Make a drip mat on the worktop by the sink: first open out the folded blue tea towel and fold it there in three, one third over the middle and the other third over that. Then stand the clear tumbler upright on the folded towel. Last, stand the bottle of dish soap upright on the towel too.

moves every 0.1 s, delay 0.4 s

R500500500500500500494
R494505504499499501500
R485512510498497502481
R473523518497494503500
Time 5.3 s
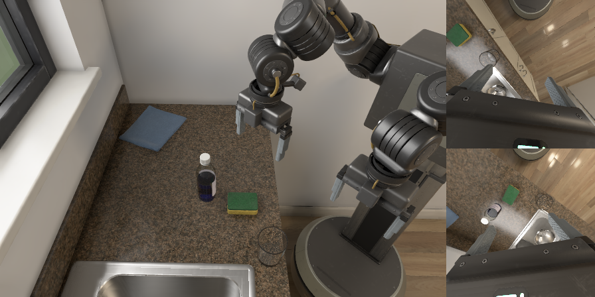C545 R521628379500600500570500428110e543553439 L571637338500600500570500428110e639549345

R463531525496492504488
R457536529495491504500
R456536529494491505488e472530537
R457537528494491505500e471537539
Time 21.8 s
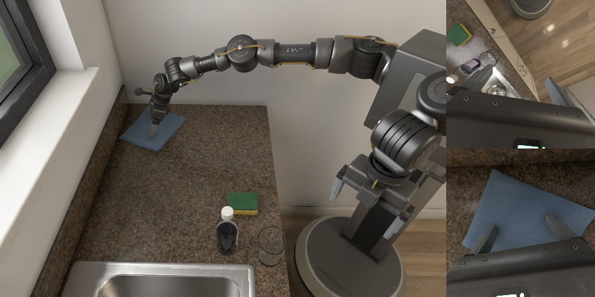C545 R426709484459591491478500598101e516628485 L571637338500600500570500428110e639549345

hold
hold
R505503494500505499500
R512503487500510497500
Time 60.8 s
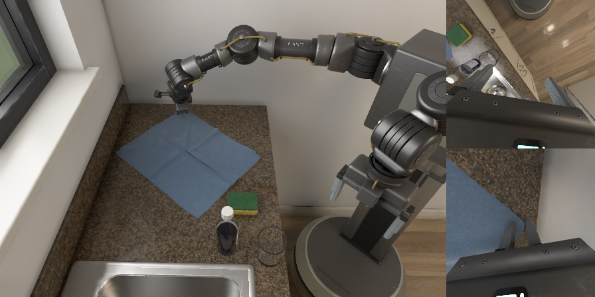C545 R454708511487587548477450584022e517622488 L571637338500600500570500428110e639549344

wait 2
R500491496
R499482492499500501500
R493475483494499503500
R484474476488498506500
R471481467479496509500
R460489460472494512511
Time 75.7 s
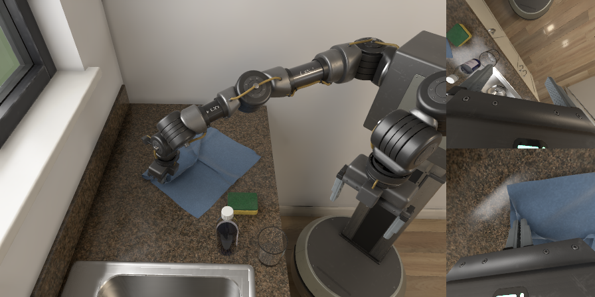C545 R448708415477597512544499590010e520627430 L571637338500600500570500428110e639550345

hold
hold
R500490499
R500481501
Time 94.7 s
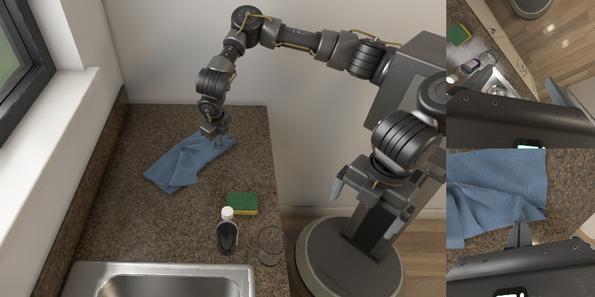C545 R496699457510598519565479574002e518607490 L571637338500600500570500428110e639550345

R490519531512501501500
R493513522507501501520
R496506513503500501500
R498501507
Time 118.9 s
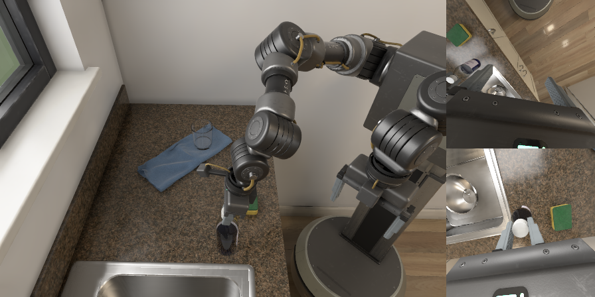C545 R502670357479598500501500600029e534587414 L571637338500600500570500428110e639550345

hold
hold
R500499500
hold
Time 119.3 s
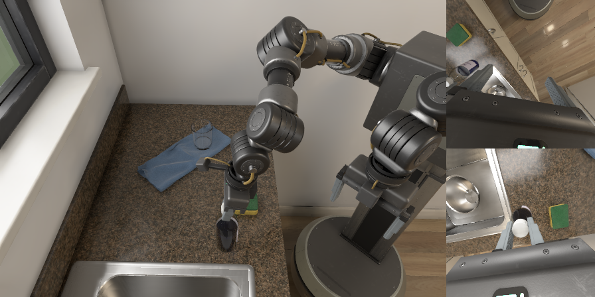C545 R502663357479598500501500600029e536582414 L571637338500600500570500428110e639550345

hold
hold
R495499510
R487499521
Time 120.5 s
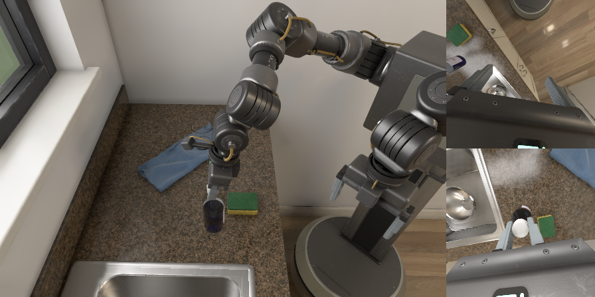C545 R490663375479598500501501600029e527581432 L571637338500600500570500428110e639550345

R469498546
R470499545
R471499545e493509528
R471498546
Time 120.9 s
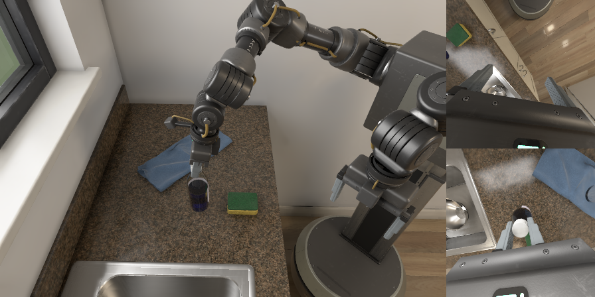C545 R480663391479598500501500600029e524581443 L571637338500600500570500428110e639550345

R471498546
R471498545
R472500542e496512514
R475503539
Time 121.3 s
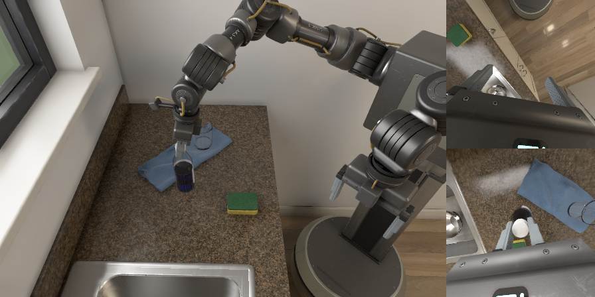C545 R467663409480598500501500600029e521583455 L571637338500600500570500428110e639550345

R484511525
R493517512
R499516502
R501511500e496511502
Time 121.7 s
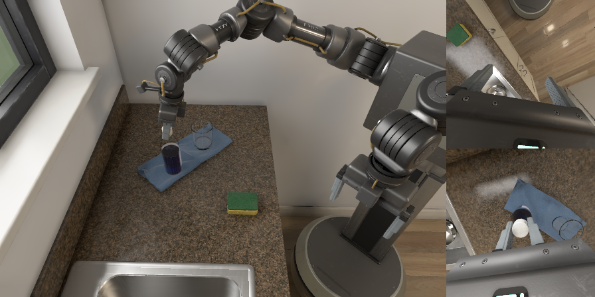C545 R455662427480598500501501600029e519587463 L571637338500600500570500428110e639550345

R501504500
R501501500
hold
hold
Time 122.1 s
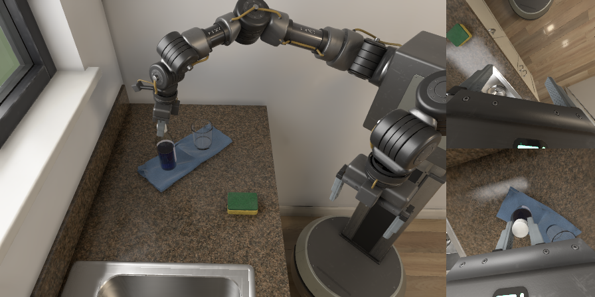C545 R451669433479598500501500600029e517593465 L571637338500600500570500428110e639550345

hold
R501501500500500500533
hold
hold
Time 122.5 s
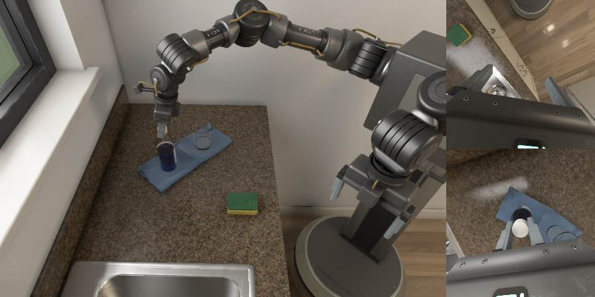C545 R451669434479598500501501600029e517594466 L571637338500600500570500428110e639550345

hold
hold
hold
hold
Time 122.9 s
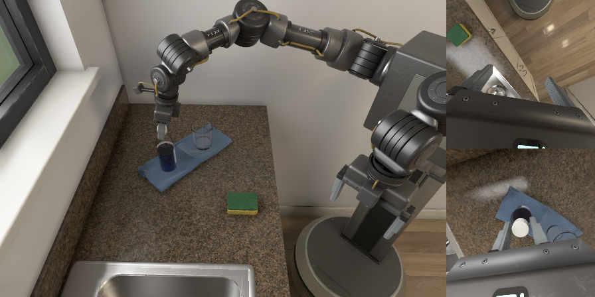C545 R451670434479598500501500600053e517594466 L571637338500600500570500428110e639550345

hold
R500491500
R500481499
R501470499
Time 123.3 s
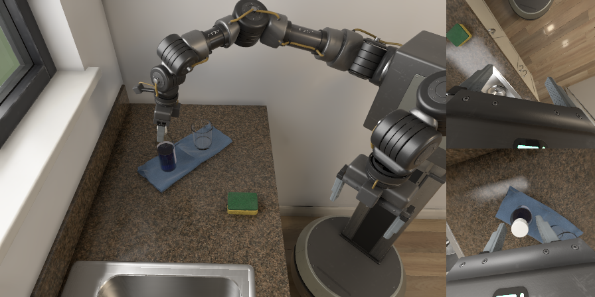C545 R451670434479598500501501600062e517594466 L571637338500600500570500428110e639550345

R505466499501500500500
R517468495
R532477490
R545485486500500501500
R552489484500500502500e510483528
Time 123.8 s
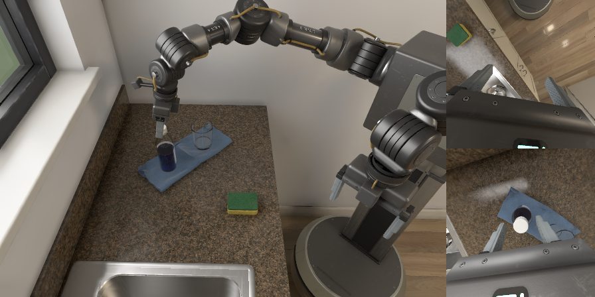C545 R451664433479598500501501600062e518591465 L571637338500600500570500428110e639550345

R555491483500500502500e513478521
R556492483e513477513
R548493485500500500500e509484507
R537495488500500500500e507487503
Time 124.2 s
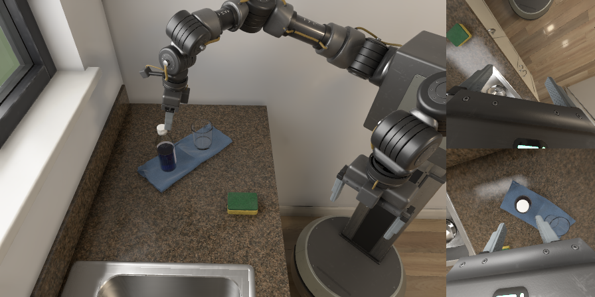C545 R462654430478598500501500600062e520584471 L571637338500600500570500428110e639550345

R520498494e504491500
R508500498
hold
hold
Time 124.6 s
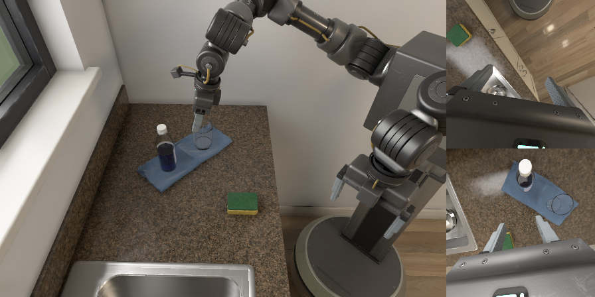C545 R484650423475597500501500600062e525575478 L571637338500600500570500428110e639550345

hold
hold
hold
R500500500
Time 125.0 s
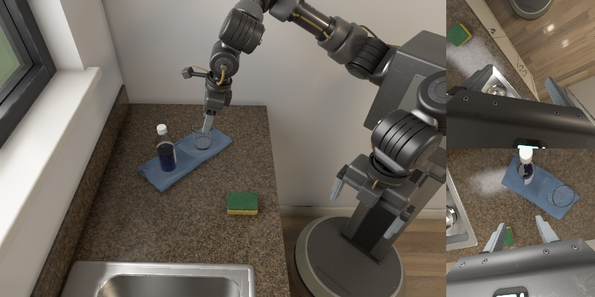C545 R488650422476597500501500600062e526574478 L571637338500600500570500428110e639550345

hold
hold
hold
hold
hold
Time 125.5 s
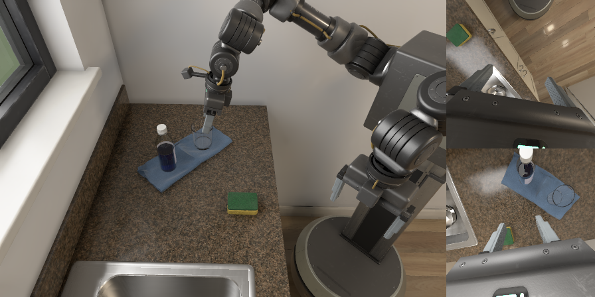C545 R487650422476597500501500600062e526574478 L571637338500600500570500428110e639550345

hold
hold
hold
hold
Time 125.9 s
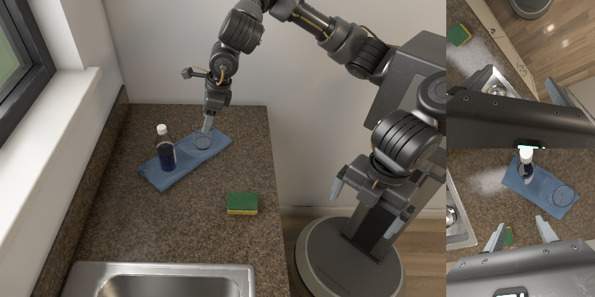C545 R487650422476597500501500600062e526574478 L571637338500600500570500428110e639549345

hold
hold
hold
hold
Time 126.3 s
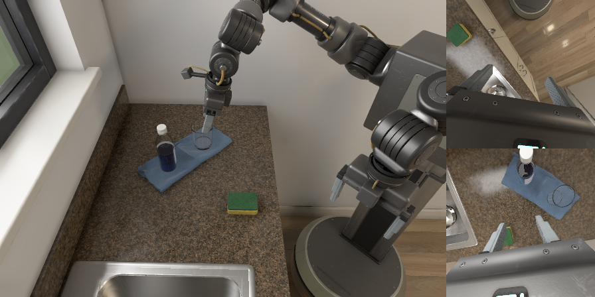C545 R487650422476597500501500600062e526574478 L571637338500600500570500428110e639549345

done
